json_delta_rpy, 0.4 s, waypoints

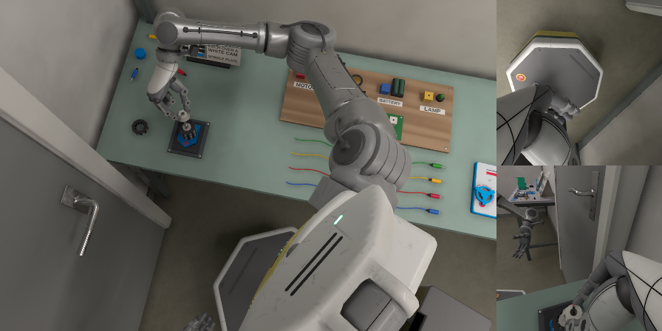R 544 -251 915, -51 12 -85, 28 96 -2, 11, tips 15 29 134, 17 62 136, 7 49 68, -11 46 60. L 216 181 728, -13 -99 2, 16 -1 99, 104, tips 9 10 133, 25 -112 135, 6 -113 135, -11 -113 131. Base. Camera 162 35 1920, 14 -25 -96, -85 -52 1

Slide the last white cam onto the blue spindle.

{"right": {"position": {"x": -14.4, "y": 14.9, "z": 1.0}, "rotation": {"roll": -0.1, "pitch": 0.3, "yaw": 17.9}, "grip": 0.00, "thumb": {"thumb_x": 0.9, "thumb_y": 15.7, "thumb_z": -4.0}, "index": {"index_x": 2.2, "index_y": -14.7, "index_z": -5.2}, "middle": {"middle_x": -0.1, "middle_y": -0.6, "middle_z": 0.2}, "ring": {"ring_x": 0.0, "ring_y": -0.1, "ring_z": 0.3}}, "left": {"position": {"x": 0.1, "y": 0.5, "z": -0.2}, "middle": {"middle_x": 0.0, "middle_y": 0.1, "middle_z": 0.0}}}
